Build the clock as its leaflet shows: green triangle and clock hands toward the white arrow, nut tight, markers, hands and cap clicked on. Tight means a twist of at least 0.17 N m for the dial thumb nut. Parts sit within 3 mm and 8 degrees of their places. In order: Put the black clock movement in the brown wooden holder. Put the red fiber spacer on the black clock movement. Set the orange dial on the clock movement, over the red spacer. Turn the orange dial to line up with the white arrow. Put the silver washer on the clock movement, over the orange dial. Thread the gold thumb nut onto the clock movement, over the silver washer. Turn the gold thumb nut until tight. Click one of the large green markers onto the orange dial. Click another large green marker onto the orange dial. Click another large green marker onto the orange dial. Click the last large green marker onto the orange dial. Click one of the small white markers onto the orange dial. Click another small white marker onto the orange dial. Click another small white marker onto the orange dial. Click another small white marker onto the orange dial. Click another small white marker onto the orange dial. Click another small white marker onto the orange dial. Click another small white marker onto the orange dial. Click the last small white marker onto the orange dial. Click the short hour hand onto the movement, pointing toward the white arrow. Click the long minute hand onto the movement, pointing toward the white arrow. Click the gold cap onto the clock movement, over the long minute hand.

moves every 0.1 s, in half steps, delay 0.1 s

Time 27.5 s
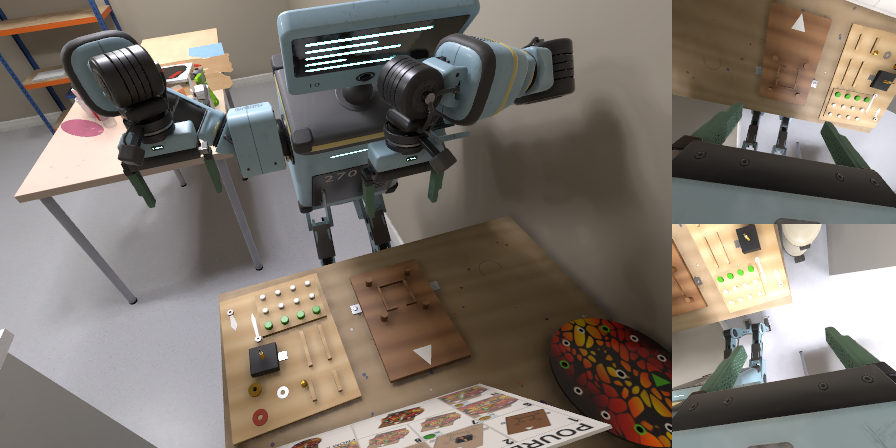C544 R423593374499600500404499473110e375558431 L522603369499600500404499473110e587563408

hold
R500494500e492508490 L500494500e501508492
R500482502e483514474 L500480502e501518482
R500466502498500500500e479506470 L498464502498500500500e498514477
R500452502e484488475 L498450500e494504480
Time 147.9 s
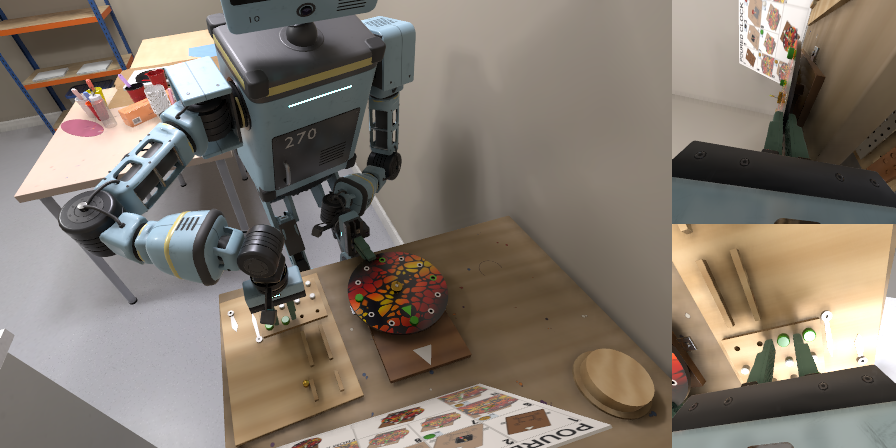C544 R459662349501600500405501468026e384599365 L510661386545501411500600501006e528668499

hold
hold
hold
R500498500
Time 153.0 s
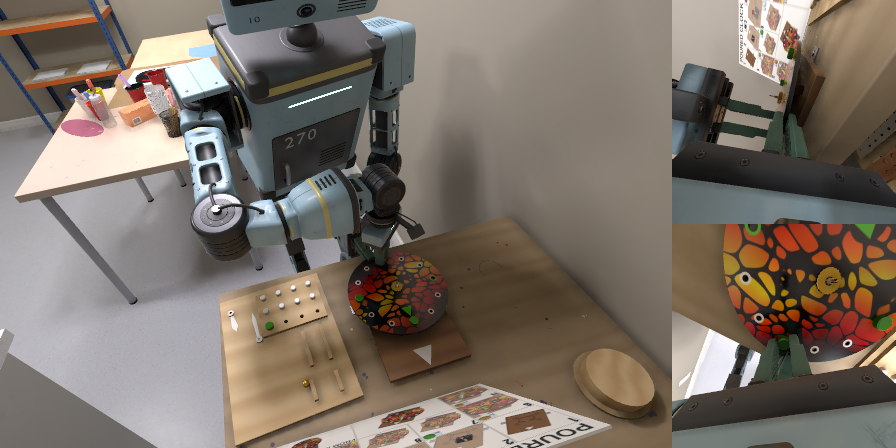C544 R515658385501600499451500413016e441602362 L510661386545501410500600501006e528668499

hold
hold
R500500500
R500488500
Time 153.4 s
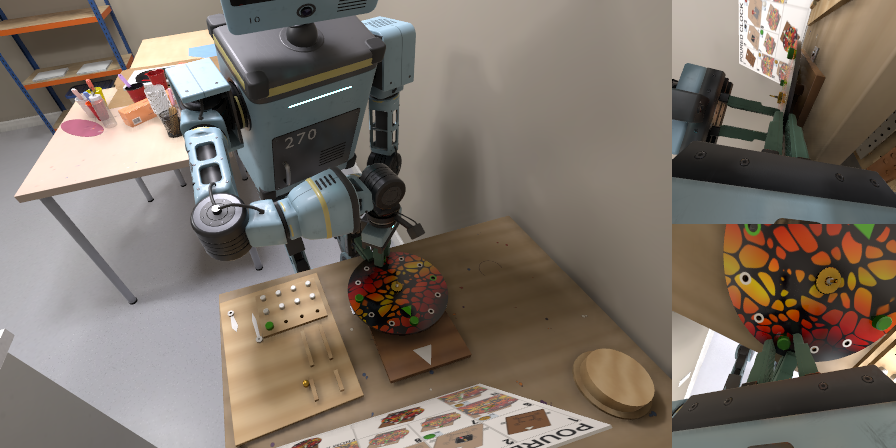C544 R515658385501600499451500413026e441602361 L510661386545501410500600501006e528668499

R497474497
R479468485502506501500
R454470472502516501500
R424482456500526500500
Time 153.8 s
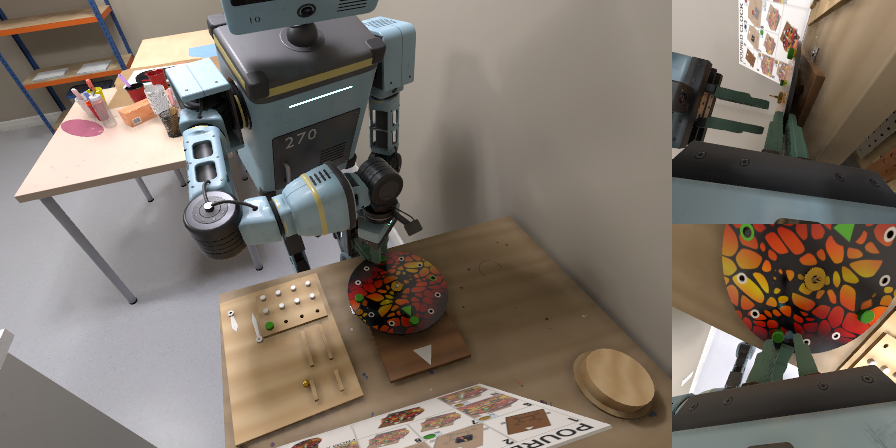C544 R512652383501600500448500414026e440600360 L510661386544501410500600501006e528668499

R401494441500532500500
R391502433500536500500
R391502433500536500500e379488499
R391500433502536501500
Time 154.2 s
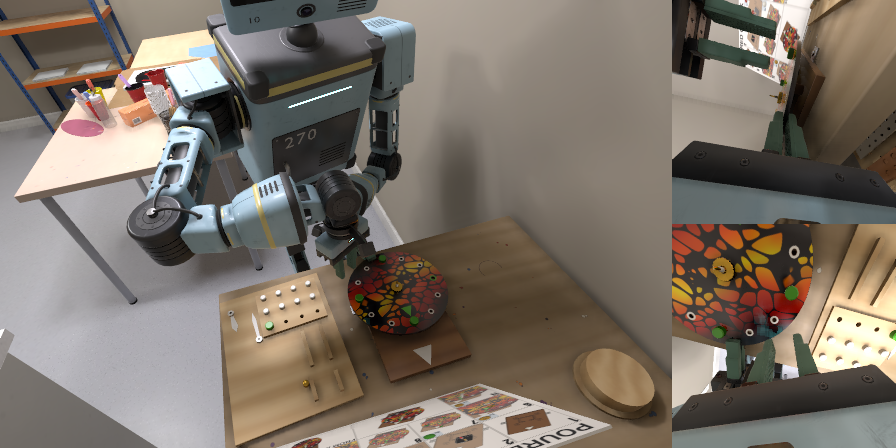C544 R490651370501600499429500430026e418599357 L510661386544501410500600501006e528668499

R391500433502536501500
R390502435500538500500
R392500436499536502500
R400504438501534502500
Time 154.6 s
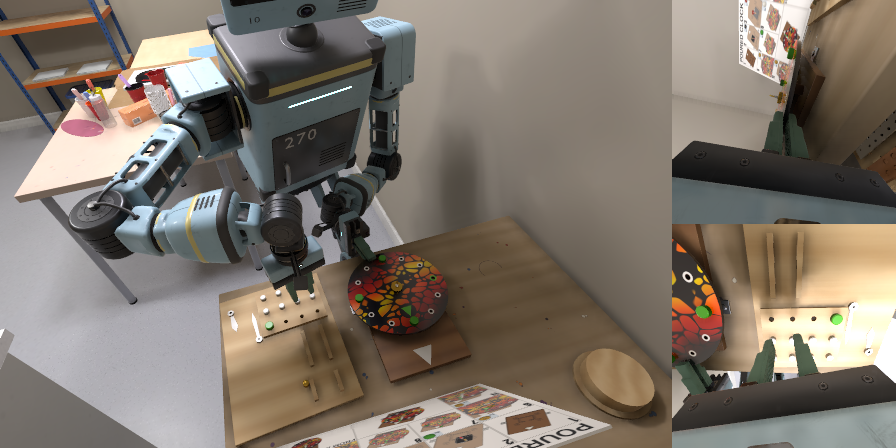C544 R467651356501600499412501452026e392596361 L510661386544501410500600501006e528668499

R414512447500530500500
R445524467500520500500
R473534486
R494532494
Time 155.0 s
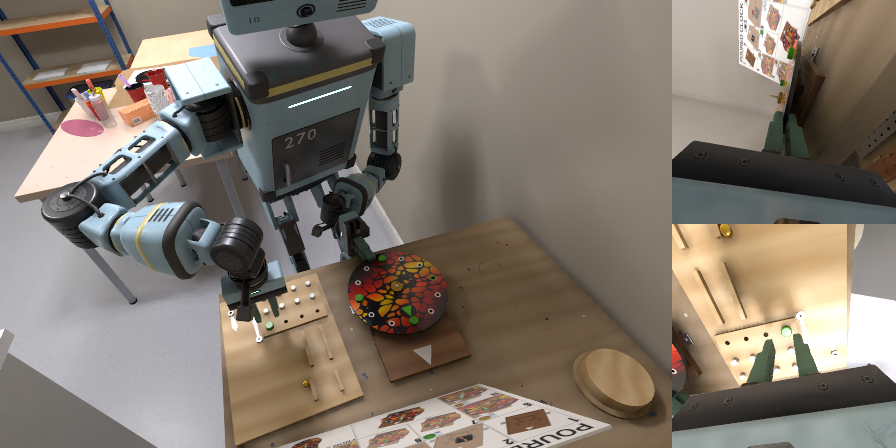C544 R451655347501600500405501469026e377595367 L510661386545501410500600501006e528668499

R499520498
R502512501
hold
R500504500
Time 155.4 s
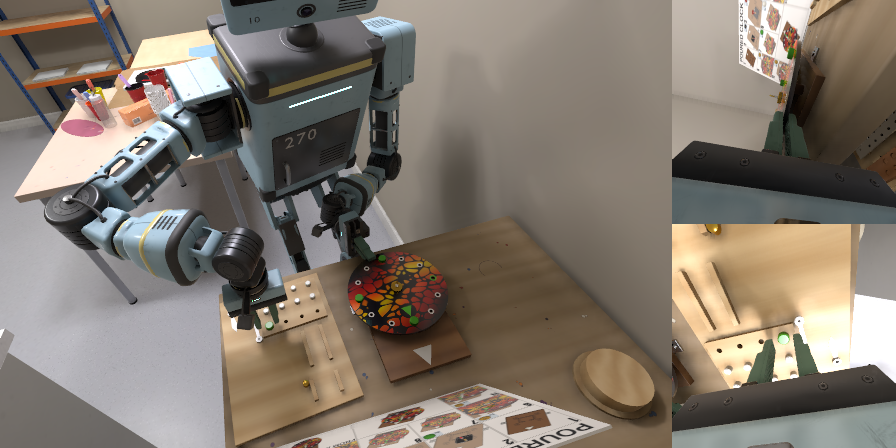C544 R451659346501600500405501469026e377597368 L510661386545501410500600501006e528668499

hold
R500500500
hold
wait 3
R500516500
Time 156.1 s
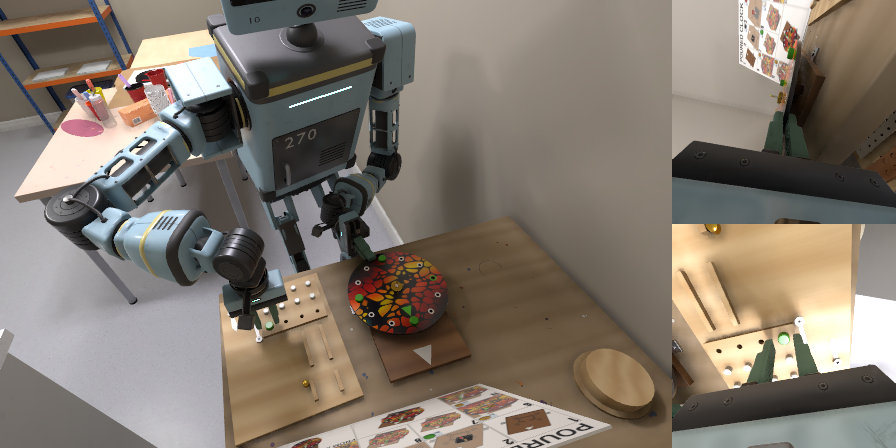C544 R451659346501600500405501469026e377597368 L510661386545501410500600501006e528668499

R501528502e502502499
R501522502
R501506498498500499481
hold
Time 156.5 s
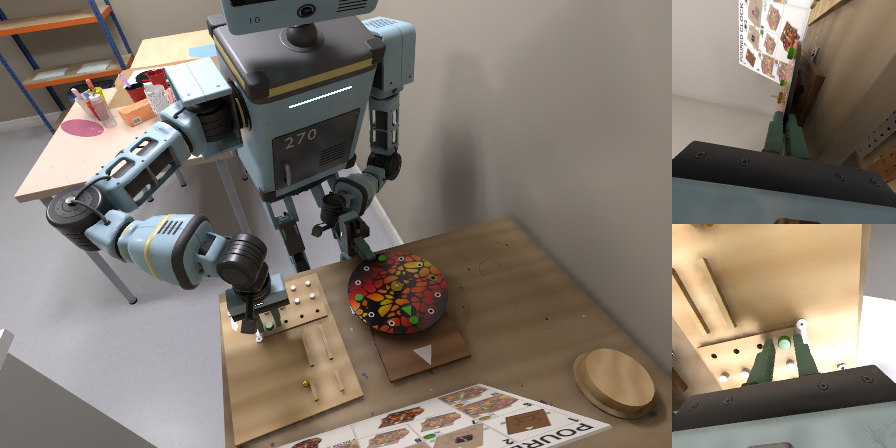C544 R451663346501600500405501468026e377597367 L510661386545501410500600501006e528668499

hold
hold
R500498500
R500488500
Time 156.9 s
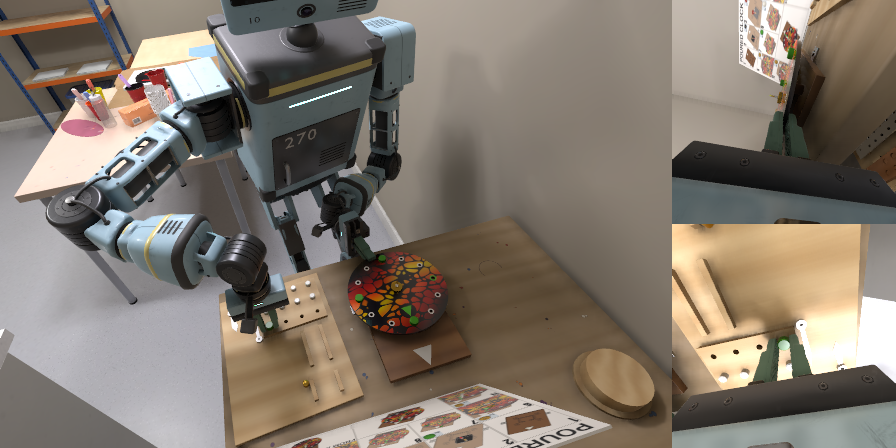C544 R451663346501600499405500468016e377597367 L510661386545501410500600501006e528668499

R502472501
R502450501
R510436503
R539442510
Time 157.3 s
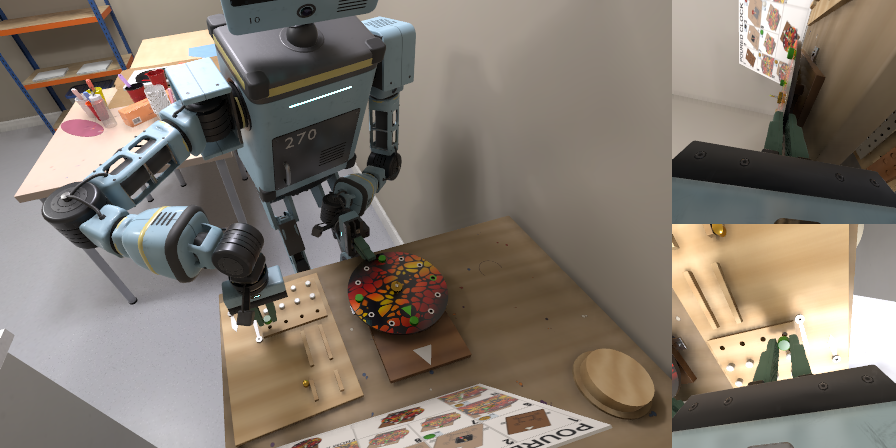C544 R451655346501600499405501468016e377595367 L510661386545501410500600501006e528668499

R574458518502502501500
R605476526
R620492530e610504462
R626500532500502500500
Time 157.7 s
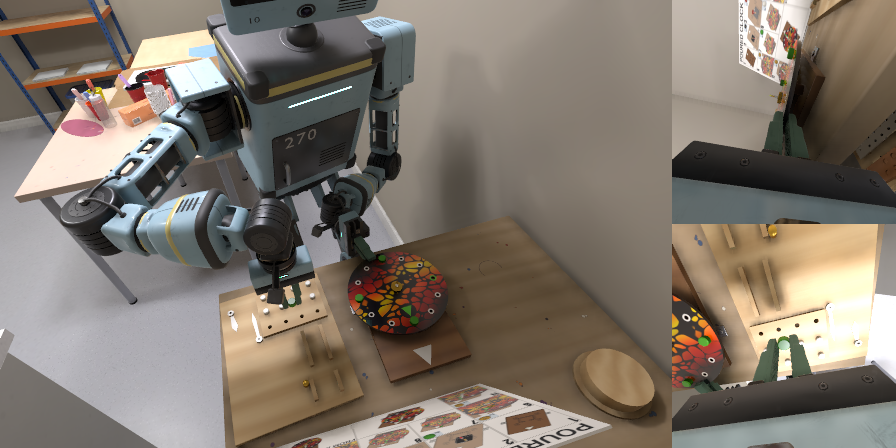C544 R469647351501600500405501469016e389594362 L510661386545501411500600501006e528668499

R628500533
R628500533498502499500
R628500533
R628500533
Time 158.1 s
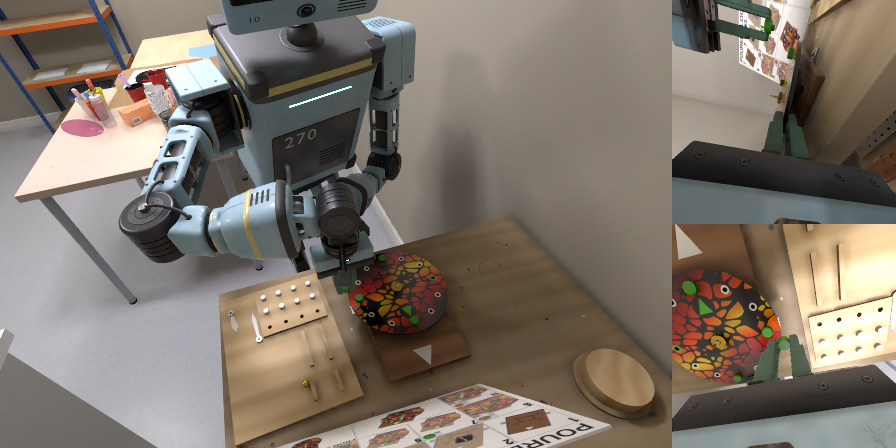C544 R496647358500600499404500471016e416596357 L510661386545501411500600501006e528668499

R626500532
R626500532498502499500
R626502532
R617506529501502498500
